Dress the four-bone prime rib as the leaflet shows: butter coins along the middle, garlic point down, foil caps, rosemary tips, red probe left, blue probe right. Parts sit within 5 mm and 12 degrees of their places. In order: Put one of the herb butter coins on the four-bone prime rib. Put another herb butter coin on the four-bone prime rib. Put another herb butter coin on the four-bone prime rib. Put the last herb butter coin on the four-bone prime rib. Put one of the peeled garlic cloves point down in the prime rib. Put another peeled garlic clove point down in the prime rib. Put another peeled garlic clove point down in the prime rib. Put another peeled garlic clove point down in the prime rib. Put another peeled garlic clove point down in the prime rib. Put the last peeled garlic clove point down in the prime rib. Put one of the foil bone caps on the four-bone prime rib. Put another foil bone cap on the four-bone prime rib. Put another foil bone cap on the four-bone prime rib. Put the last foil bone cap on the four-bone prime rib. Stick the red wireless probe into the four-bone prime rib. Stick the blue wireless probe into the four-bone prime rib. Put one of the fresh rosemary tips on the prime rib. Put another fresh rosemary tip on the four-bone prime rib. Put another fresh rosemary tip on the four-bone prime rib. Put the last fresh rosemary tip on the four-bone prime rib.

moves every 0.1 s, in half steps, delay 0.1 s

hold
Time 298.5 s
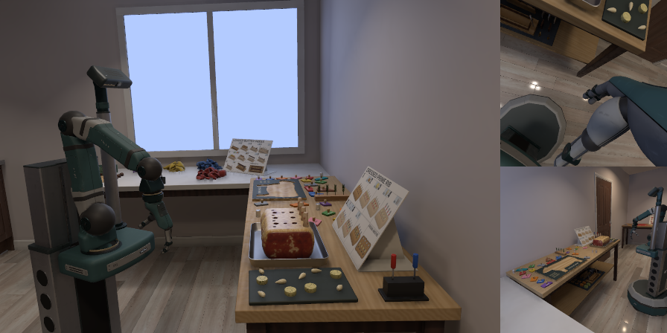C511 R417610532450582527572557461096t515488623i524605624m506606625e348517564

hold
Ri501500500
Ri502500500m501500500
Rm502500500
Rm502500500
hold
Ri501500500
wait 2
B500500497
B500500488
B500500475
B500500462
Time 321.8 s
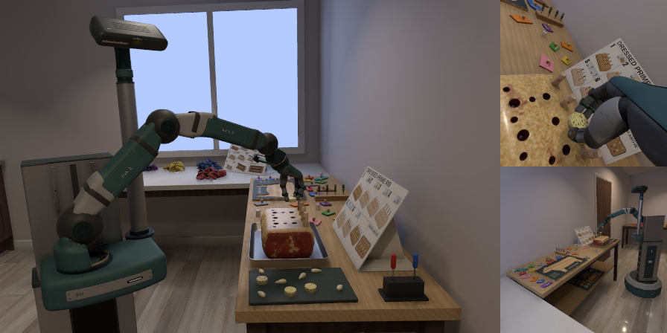C511 R535589572500600499585500552025t515526624i523566625m506566625e438519509

R479508602501486499500
R480524597500488500500
R482542584500488500500
R489548553
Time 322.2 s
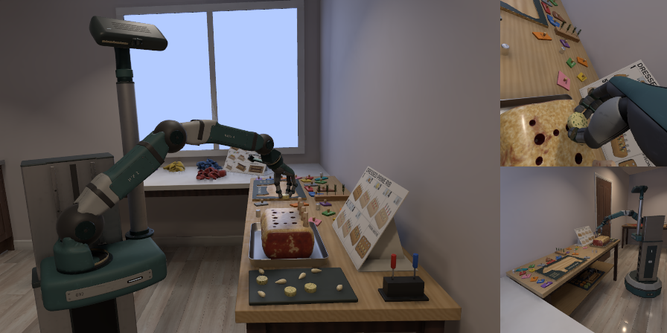C511 R531595592500600499579501561025t515526624i523566625m506566625e441528519

R493544522501498499500
R497524506
R499508501
hold
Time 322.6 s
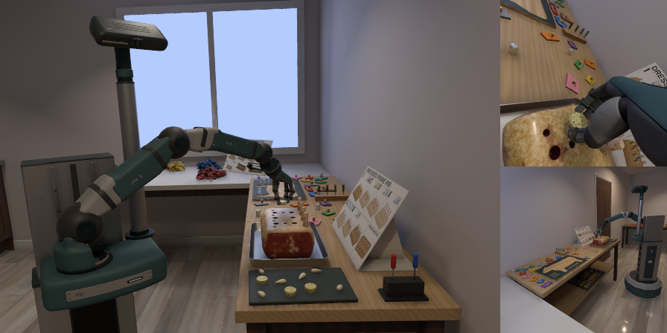C511 R530601595500600500579500562025t515526624i523566625m506566625e442531521

hold
hold
Rt500512497m500495499
R499504501
R499514501
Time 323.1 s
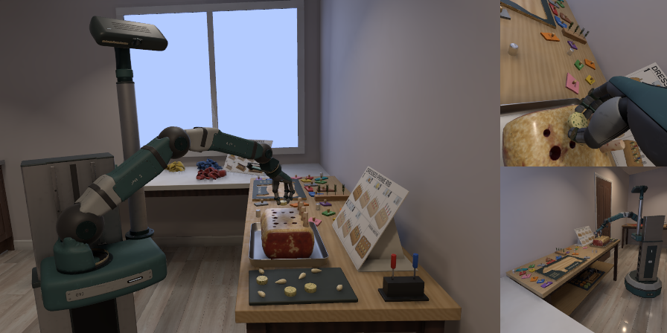C511 R530601595500600500579500562025t515526624i523566625m506567625e442531521

R500524500
R500526500
R500520500
R499512501
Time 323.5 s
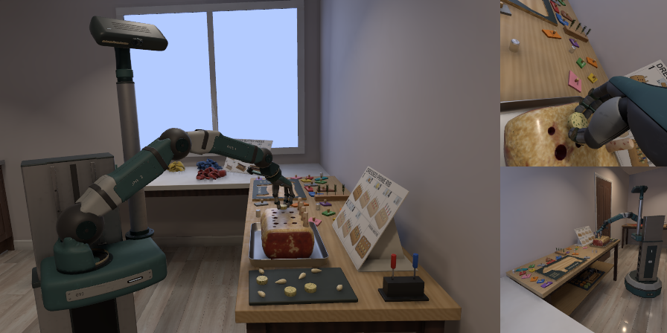C511 R530606595500600500579500562025t514526624i523566625m506567625e442532521

R500506500t500506498i500497499m500497499
Rt501500500i500499500m500499500
Rt500498500i500502500m500502500
Rt500496500i500505500m500505500
Rt500494500i500508500m500508500
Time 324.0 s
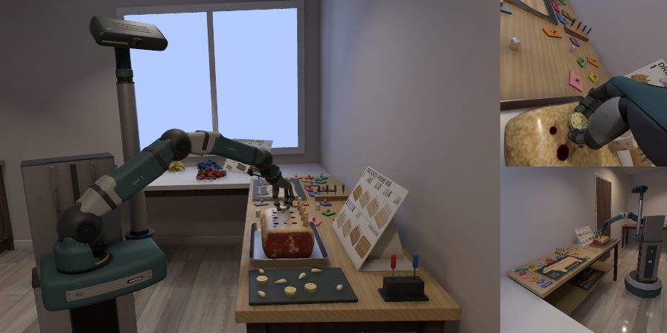C511 R530607595500600500579500562029t514524624i524567625m506568625e442532521

Rt500494500i500508500m500507500
Rt501497500i500505500m500504500
hold
hold
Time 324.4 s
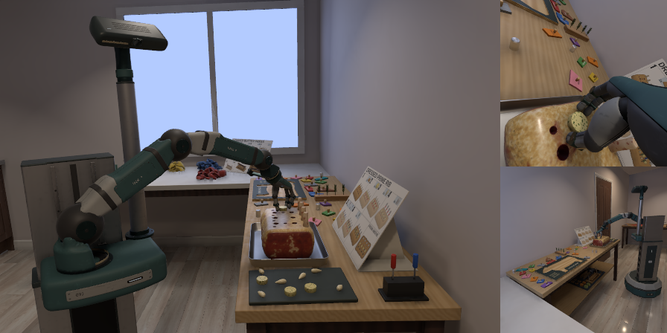C511 R530607595500600500579500562042t515519624i524575625m506575625e442532521

hold
R499488501t500498500i500502500m500502500
R499474499
R499458493
R497450481500502500500
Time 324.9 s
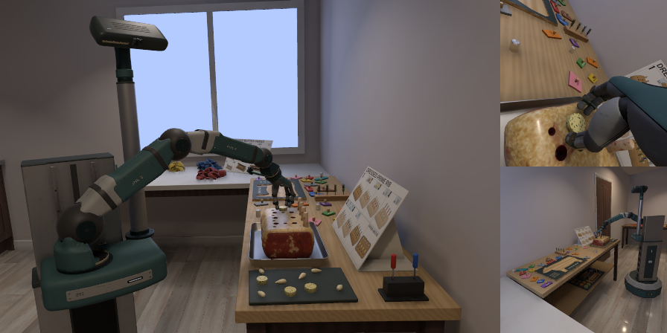C511 R530603595500600500579500562045t515517624i524577625m506577625e442530521

R488460448500506500500
R482478414500510500500
R480488397500512500500
R481496396499512501500
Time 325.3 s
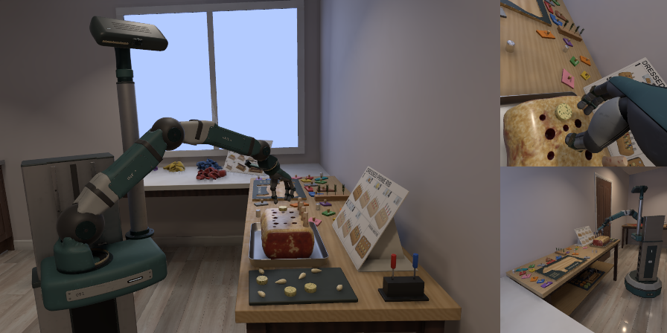C511 R527596582500600501582499558045t515517624i524577625m506577625e436518511

R481500396499512501500
R482500394499514501500
R484498393499514501500
R490500393499514501500
